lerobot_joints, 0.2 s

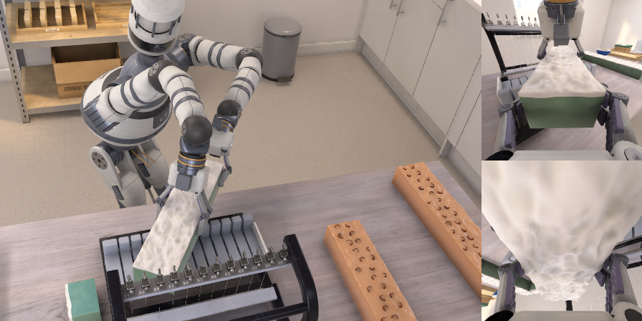R joints 156 -8 -57 65 25 -72 35, 473 -473 146, 8 -41 -91, 97 23 -2, 93. L joints 126 -5 84 76 96 11 13, 435 -314 148, 21 -95 -23, -97 -22 2, 93. Torso joints 394. Camera 940 -1184 1122, -31 67 -67, 87 48 8
{"right_j1.pos": 155.9, "right_j2.pos": -7.6, "right_j3.pos": -56.8, "right_j4.pos": 64.9, "right_j5.pos": 24.7, "right_j6.pos": -71.9, "right_j7.pos": 34.5, "right_grip.pos": 77, "left_j1.pos": 126.4, "left_j2.pos": -5.5, "left_j3.pos": 84.5, "left_j4.pos": 75.5, "left_j5.pos": 96.2, "left_j6.pos": 11.1, "left_j7.pos": 13.2, "left_grip.pos": 77, "t1.pos": 394.1}

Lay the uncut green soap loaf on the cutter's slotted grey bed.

{"right_j1.pos": 156.1, "right_j2.pos": -7.7, "right_j3.pos": -57.2, "right_j4.pos": 64.6, "right_j5.pos": 24.8, "right_j6.pos": -72.6, "right_j7.pos": 35.7, "right_grip.pos": 69, "left_j1.pos": 128.7, "left_j2.pos": -2.7, "left_j3.pos": 83.0, "left_j4.pos": 79.4, "left_j5.pos": 94.7, "left_j6.pos": 10.2, "left_j7.pos": 16.9, "left_grip.pos": 100, "t1.pos": 394.3}
